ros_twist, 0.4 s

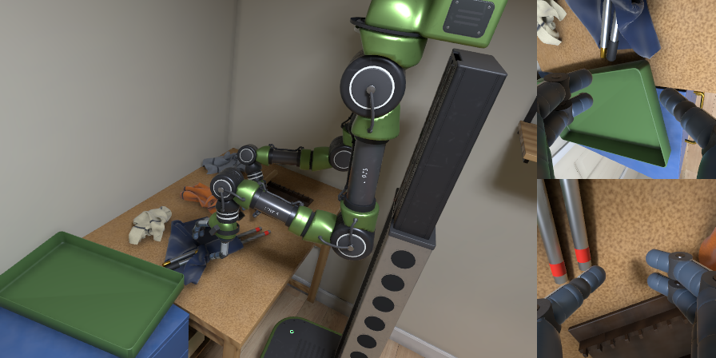R 427 -117 81, 11 -5 -99, 91 -39 12, 36, tips 0 -27 146, 12 25 147, -12 26 147. L 419 248 193, 48 -7 -88, -82 33 -47, 59, tips 0 39 145, 12 -38 147, -12 -38 147. Base. Camera 36 956 939, 25 -81 -52, -92 -37 13

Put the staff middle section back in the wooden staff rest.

right_twist: {linear: {x: -0.022, y: 0.138, z: -0.032}, angular: {x: 0.04, y: 0.10, z: -0.12}}
right_gripper: {position: 0.036}
right_thumb: {thumb_x: 0.000, thumb_y: 0.000, thumb_z: 0.000}
right_index: {index_x: 0.000, index_y: 0.000, index_z: 0.000}
right_middle: {middle_x: 0.000, middle_y: 0.000, middle_z: 0.000}
left_twist: {linear: {x: 0.000, y: 0.001, z: 0.000}, angular: {x: 0.00, y: 0.00, z: 0.00}}
left_gripper: {position: 0.060}
left_thumb: {thumb_x: 0.000, thumb_y: 0.000, thumb_z: 0.000}
left_index: {index_x: 0.000, index_y: 0.000, index_z: 0.000}
left_middle: {middle_x: 0.000, middle_y: 0.000, middle_z: 0.000}
cmd_vel: {linear: {x: 0.000, y: 0.000}, angular: {z: 0.000}}
